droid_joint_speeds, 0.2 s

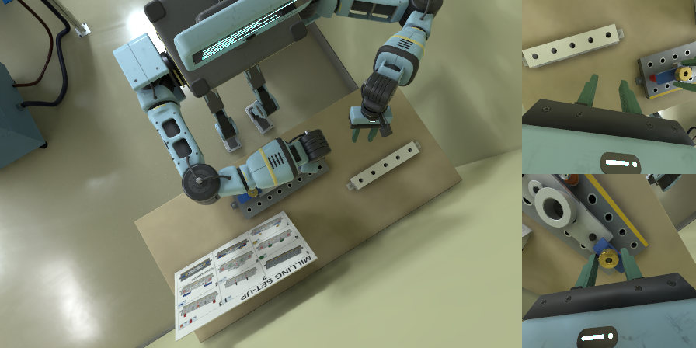R joints 121 8 -92 92 -85 89 -154, 456 32 85, 0 0 -100, -85 53 0, 41. L joints 112 57 -74 122 -99 82 36, 492 212 133, 35 -20 -92, -49 -87 0, 39. Torso joints 413. Base. Camera 558 -179 1199, -12 6 -99, 52 86 -2

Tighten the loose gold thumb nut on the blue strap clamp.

[-0.01, 0.00, 0.02, 0.02, -0.03, 0.02, -0.63, 0.62, 0.00, 0.00, 0.00, 0.00, 0.00, 0.00, 0.00, 0.65, 0.000, 0.000, 0.000, 0.00]
